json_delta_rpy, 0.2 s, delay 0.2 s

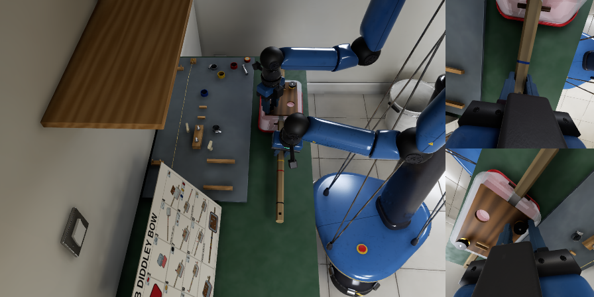R 437 -214 90, -1 0 -100, 84 55 0, 36. L 444 -30 53, 9 -30 -95, -95 25 -17, 23. Base. Camera 687 723 1142, -4 -60 -80, -98 16 -8

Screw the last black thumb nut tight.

{"right": {"position": {"x": -0.8, "y": 0.3, "z": -0.4}, "rotation": {"roll": 0.1, "pitch": 0.2, "yaw": 0.5}, "grip": 0.00}, "left": {"grip": 0.13}}
